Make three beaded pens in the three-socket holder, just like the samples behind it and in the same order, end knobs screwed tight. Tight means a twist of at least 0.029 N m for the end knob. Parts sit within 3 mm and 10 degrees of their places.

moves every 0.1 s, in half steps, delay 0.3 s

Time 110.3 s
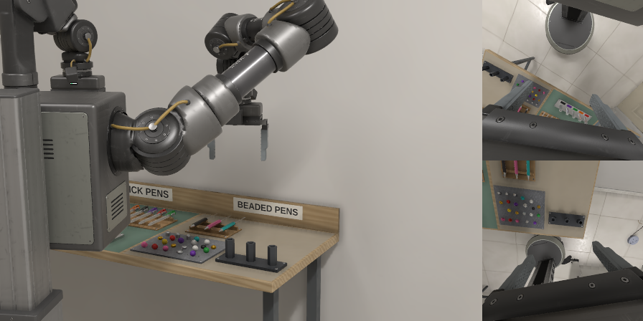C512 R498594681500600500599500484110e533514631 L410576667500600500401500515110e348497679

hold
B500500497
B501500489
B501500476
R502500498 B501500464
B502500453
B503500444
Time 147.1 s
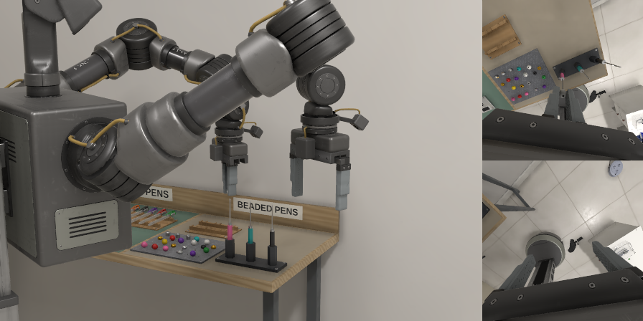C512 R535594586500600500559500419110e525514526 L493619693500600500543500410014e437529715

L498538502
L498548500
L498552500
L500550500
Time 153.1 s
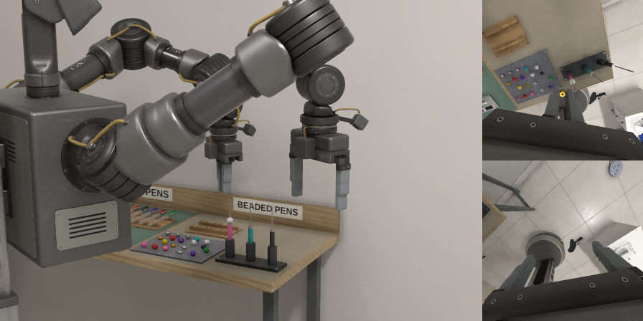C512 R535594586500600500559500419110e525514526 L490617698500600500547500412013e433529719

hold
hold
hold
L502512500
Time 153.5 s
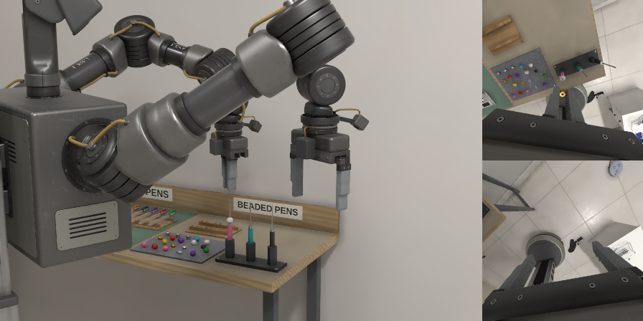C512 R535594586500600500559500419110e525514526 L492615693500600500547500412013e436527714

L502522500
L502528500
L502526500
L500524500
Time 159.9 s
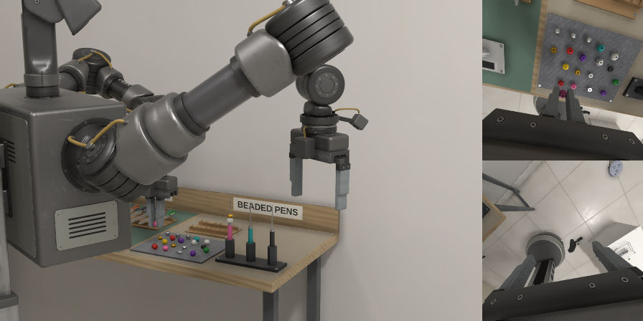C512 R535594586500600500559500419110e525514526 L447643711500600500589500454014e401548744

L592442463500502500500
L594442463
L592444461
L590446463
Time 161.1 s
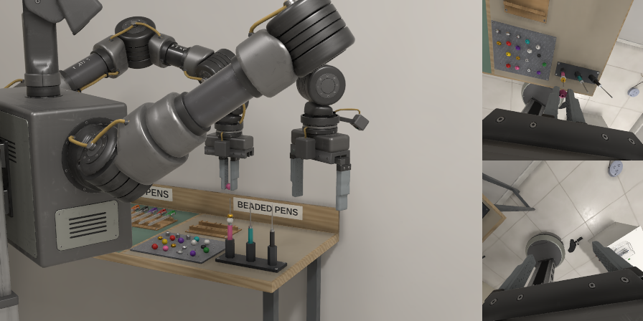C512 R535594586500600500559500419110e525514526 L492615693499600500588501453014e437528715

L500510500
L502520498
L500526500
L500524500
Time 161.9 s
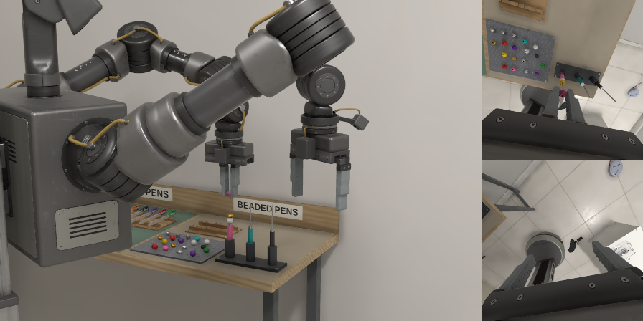C512 R535594586500600500559500419110e525514526 L493620694500600500588500453014e438531715

L498544500
L498540502
L498524502
L500510500
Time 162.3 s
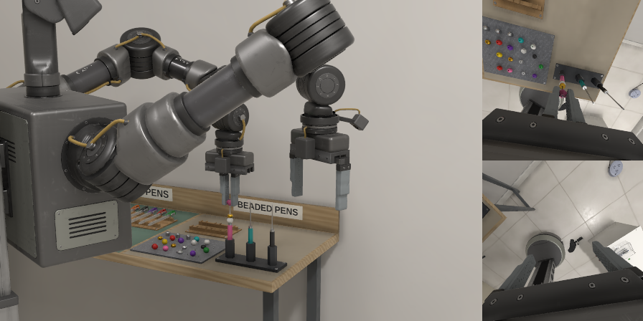C512 R535594586500600500559500419110e525514526 L493626693500600500588500453014e439534716

hold
hold
hold
L500498500500500500509
hold
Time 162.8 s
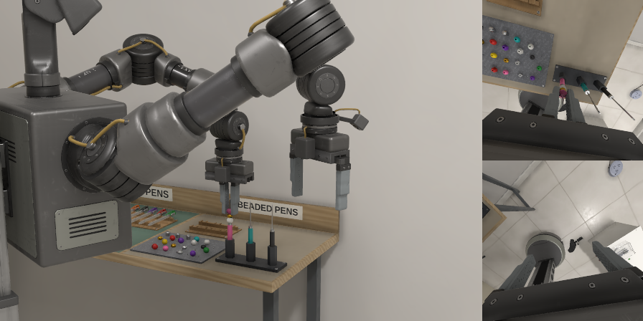C512 R535594586500600500559500419110e525514526 L492631694500600500588500453014e440538717

hold
hold
L498490500
L498470500
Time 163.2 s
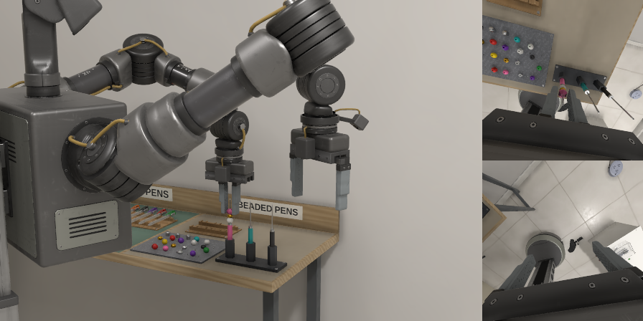C512 R535594586500600500559500419110e525514526 L493630693500600500588500453023e440538717

L496442502
L492420506e478442492
L476434514500500500497
L450480530
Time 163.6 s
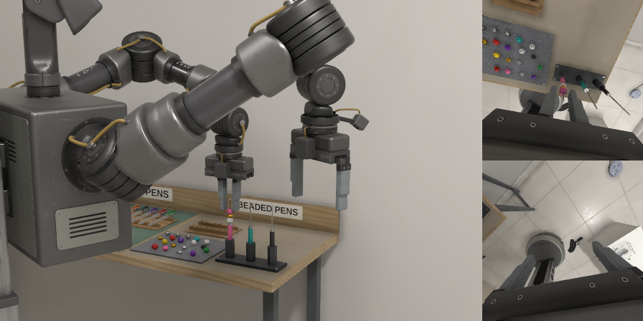C512 R535594586500600500559500419110e525514526 L492625694500600500588500453023e439535717

L432532541
L428562547
L430576545
L432578541
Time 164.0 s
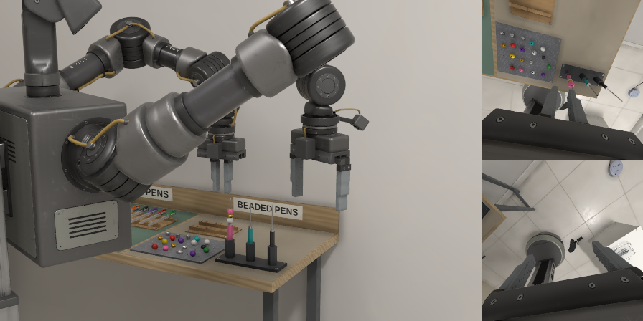C512 R535594585500600500559500419110e525514526 L486618697500600501588500453020e433528719

L432576537
L432574537
L434574539e456546538
L438572537e456542534
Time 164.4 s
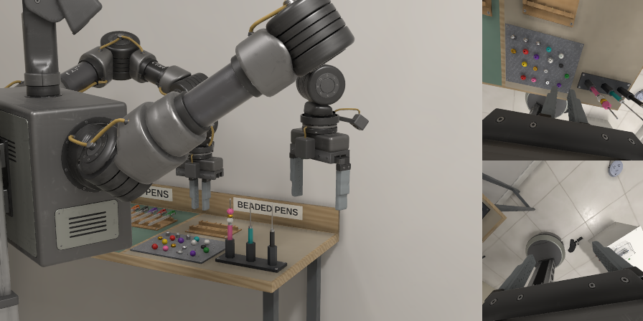C512 R535594586500600500559500419110e525514526 L471634707500600500588500453020e421539733

L448560530e464536526
L460546522
L474528514
hold
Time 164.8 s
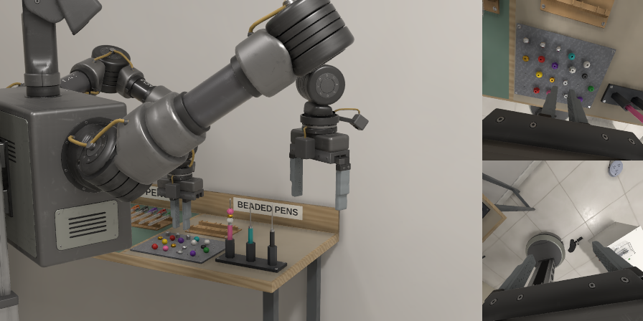C512 R535594586500600500559500419110e525514526 L458648714500600500588500453020e413548740

hold
L500500500
hold
L500502500
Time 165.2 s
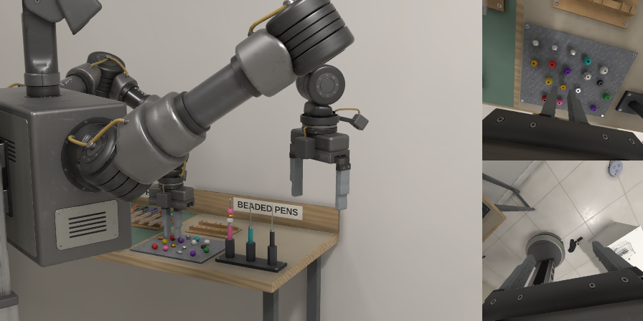C512 R535594586500600500559500419110e525514526 L455652715500600500588500453020e410550742

L502514500
L502528500
L502534500
L500530500
L500518500
hold
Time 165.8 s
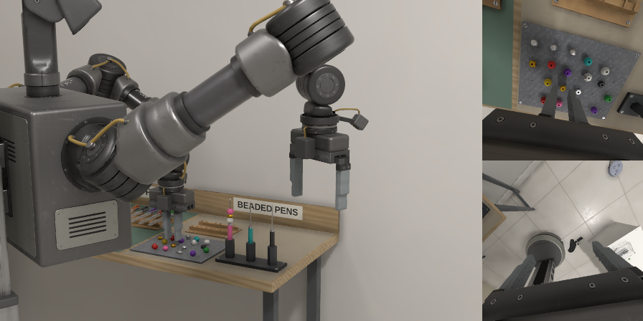C512 R535594586500600500559500419110e525514526 L455656716500600500588500453020e411554742

hold
L500500500500500500490
hold
hold
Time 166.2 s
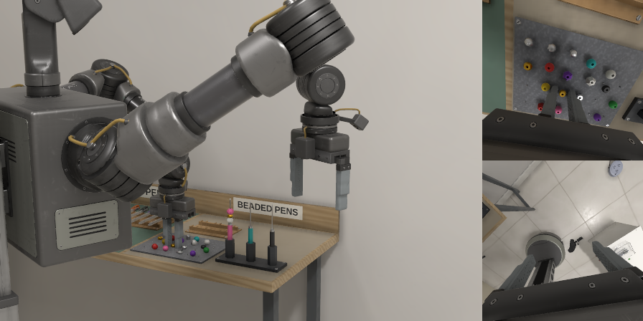C512 R535594586500600500559500419110e525514526 L455659715500600500588500453020e412555742

hold
hold
L500500500500500500497
L500500500500500500497
L500500500500500500497
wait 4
L500478500
L502454498
L518430488
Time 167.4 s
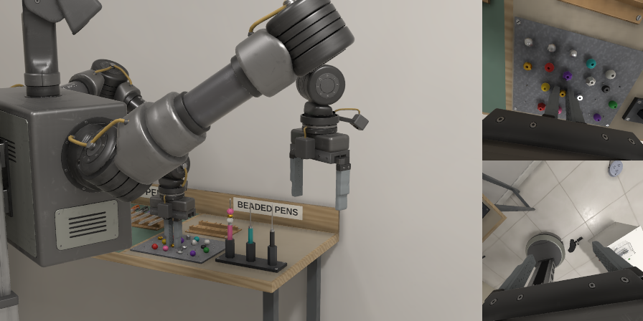C512 R535594586500600500559500419110e525514526 L455659716500600500588500453013e412556742

L536420478e522442478
L554416468e540438466
L564418461
L570422457
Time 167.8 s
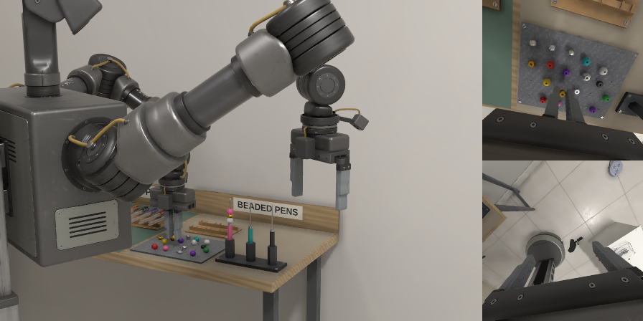C512 R535594586500600500559500419110e525514526 L456652715500600500588500453013e411551741

L572424457
L572428457
L576430455
L574438455
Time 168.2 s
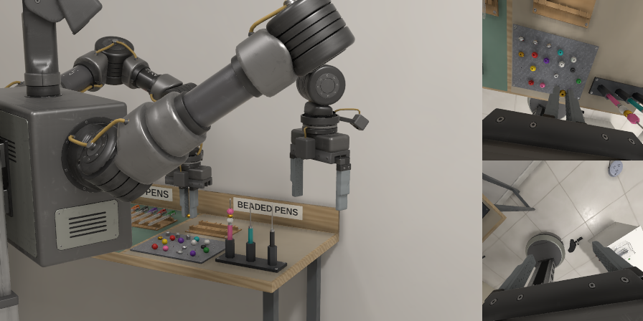C512 R535594586500600500559500419110e525514526 L468635708500600500588500453013e419539734

L572446455
L558460463
L544472474e530480458
L522486488
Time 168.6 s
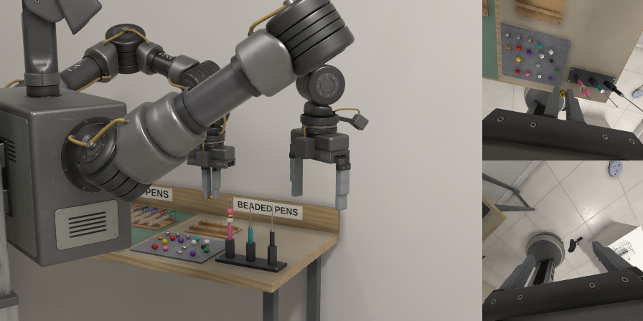C512 R535594586500600500559500419110e525514526 L483621699500600500588500453013e430531723

hold
hold
hold
L500500500
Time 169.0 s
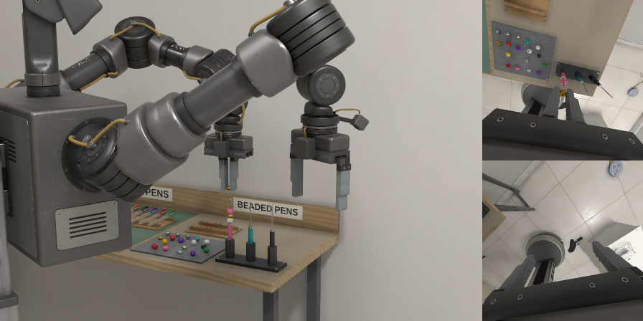C512 R535594586500600500559500419110e525514526 L492615694500600500588500453013e437528715

L502506500
L502516500
L502524500
L502526500
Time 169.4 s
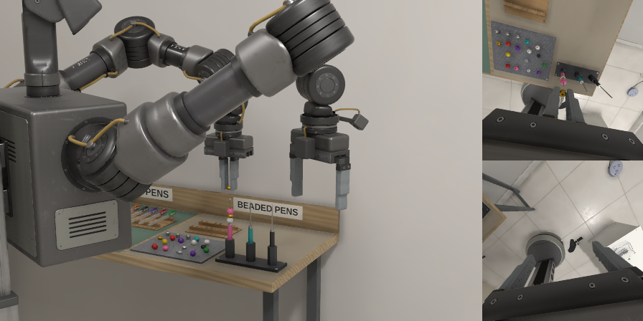C512 R535594586500600500559500419110e525514526 L492615694500600500588500453013e437528715

L500526500
L500524500
L498526500
L500534500
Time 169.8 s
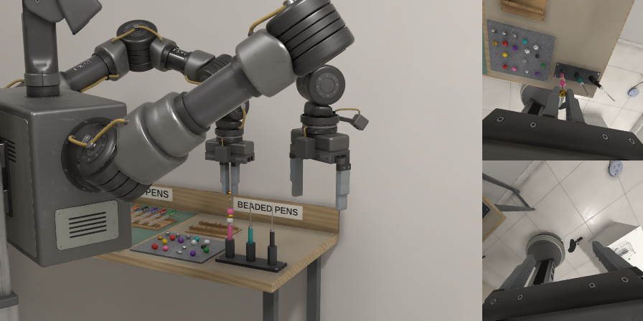C512 R535594586500600500559500419110e525514526 L493619694500600500588500453013e438530715

L500532500
hold
hold
L498498500
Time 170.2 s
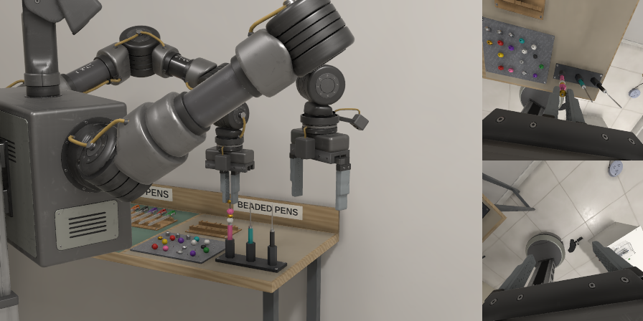C512 R535594586500600500559500419110e525514526 L493625694500600500588500453013e439534716

hold
hold
hold
L500500500500500500510
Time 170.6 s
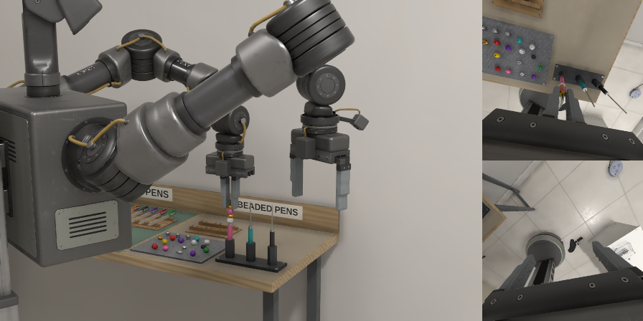C512 R535594586500600500559500419110e525514526 L493627694500600500588500453013e439535716

L500500500500500500507
hold
hold
hold
hold
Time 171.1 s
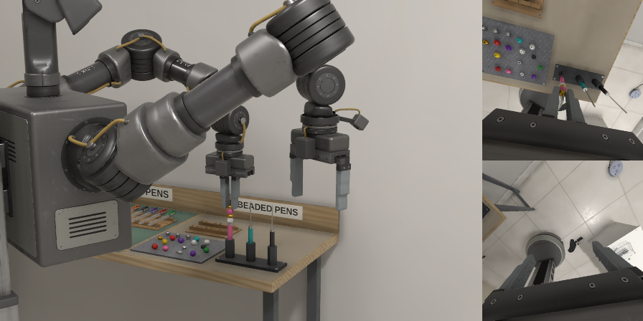C512 R535594586500600500559500419110e525514526 L493627694500600500588500453020e439535716

L498488500
L498466500500498500500
L494450502500490500500
L486448506500480500500
L480462510500472500500
L478480512500466500500e478484512
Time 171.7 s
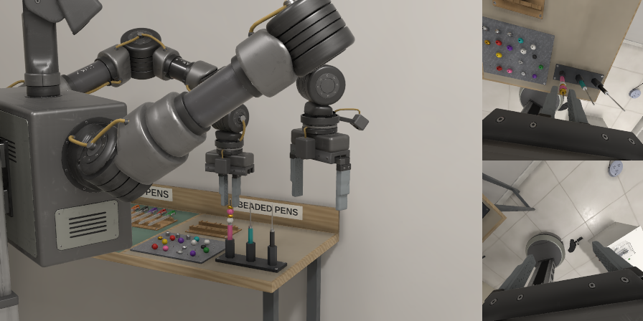C512 R535594586500600500559500419110e525514526 L493624694500600500588500453020e439534716

L474498512500462502500e480484510
L472512510500460502500e480492514
L466530508498460500500e480510524
L462546508500460500500e480530534
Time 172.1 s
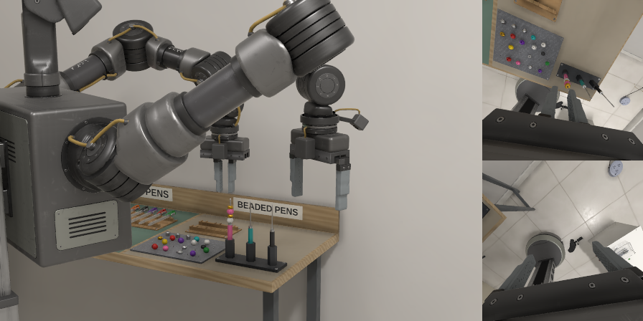C512 R535594586500600500559500419110e525514526 L489617695500600500595500469020e434529718

L462560508500462500500e486542534
L464566506500462500500e490546530
L466568504500462500500
L464572500500460500500
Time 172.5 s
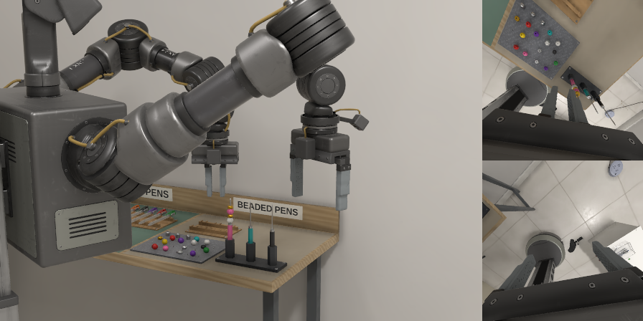C512 R535594586500600500559500419110e525514526 L483622697500600500600500496020e431531722

L464578500500460500500
L464582500500462500500
L468576500500468500500
L476560498500476500500
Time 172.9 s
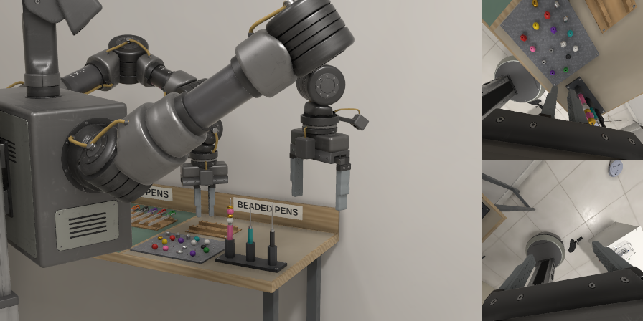C512 R535594586500600500559500419110e525514526 L476635698500600500597500523020e429540728

L486538498500486500500
L492518498500494500500
hold
hold
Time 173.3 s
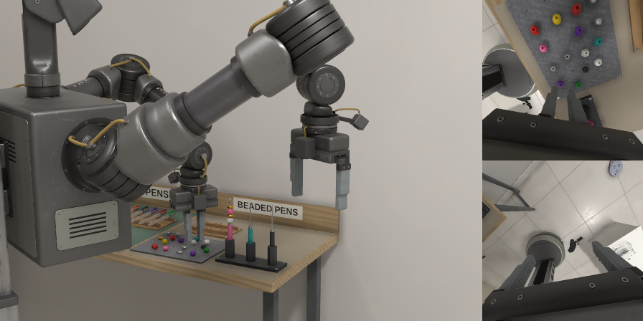C512 R535594586500600500559500419110e525514526 L470650698500600500590500544020e428552732

L500498502
L500500502
L502512500
L502526500
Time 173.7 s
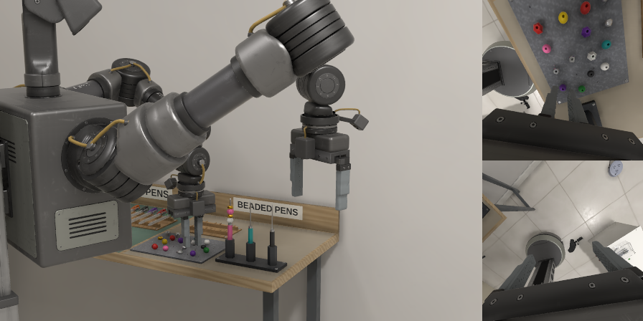C512 R535594586500600500559500419110e525514526 L469652698500600500588500547020e428554732

L500532500
L500530500
L500518500
L500508500
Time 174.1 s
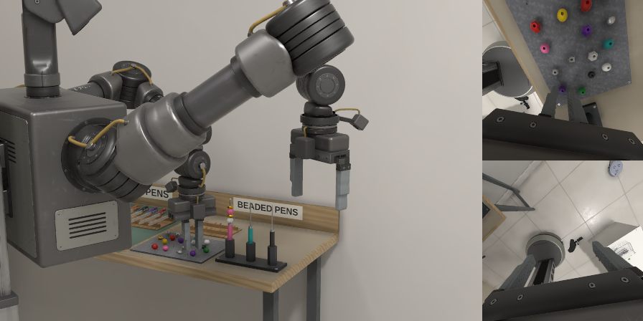C512 R535594586500600500559500419110e525514526 L469655698500600500589500547020e428556732

hold
L500500500500500500492
hold
hold
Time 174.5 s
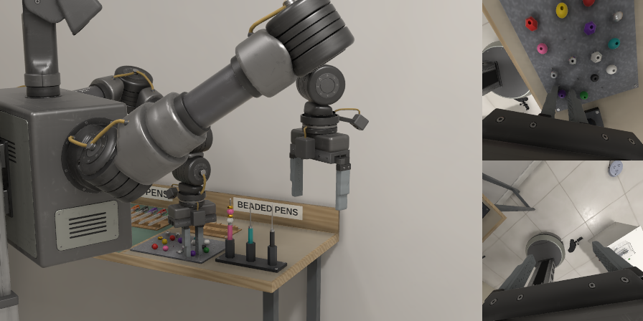C512 R535594586500600500559500419110e525514526 L469659698500600500589500546020e429559732

hold
hold
L500500500500500500497
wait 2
L498476498
L500450498
L510418498500502500500
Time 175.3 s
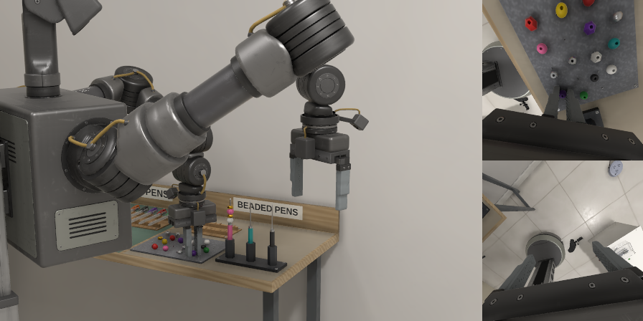C512 R535594586500600500559500419110e525514526 L469659698500600500589500547014e429559732

L522404498500506500500
L538396496500510500500
L550398494500512500500
L558400493500514500500e520426460
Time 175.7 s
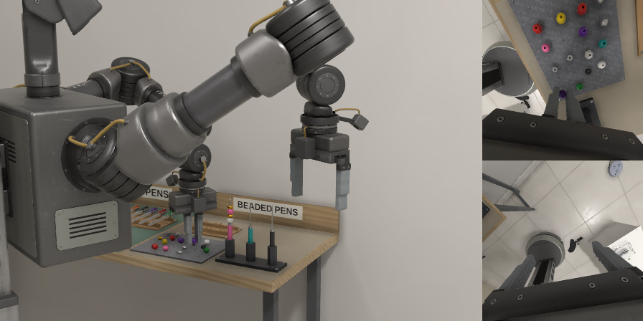C512 R535594586500600500559500419110e525514526 L470648698500600500589500546014e428553732

L562402491500514500500e524414446
L564410489500518500500e525420440
L562424485500522500500
L548454488500524500500
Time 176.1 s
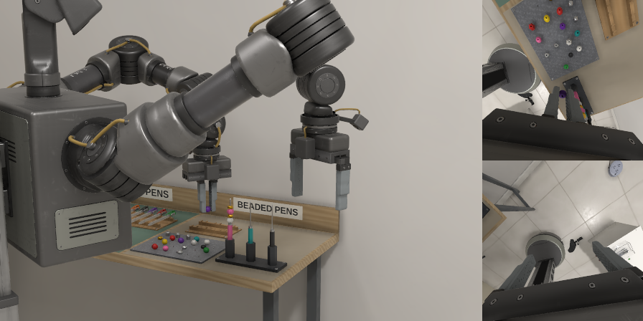C512 R535594586500600500559500419110e525514526 L480627697500600500593500538014e430539727

L530484490500520500500
L514500496
L504502498500504500500
L500500500
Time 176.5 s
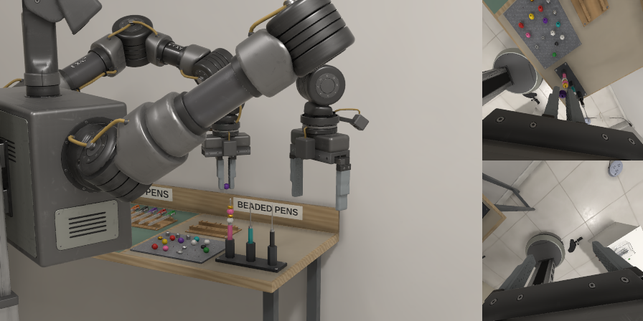C512 R535594586500600500559500419110e525514526 L491615694500600500597500524014e435527716

hold
hold
L500510500
L502520500
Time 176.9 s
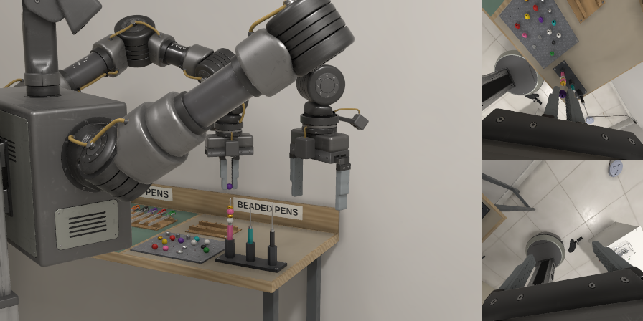C512 R535594586500600500559500419110e525514526 L492615694500600500598500521014e437527714

L502526500
L502524500
L500522500
L500520500
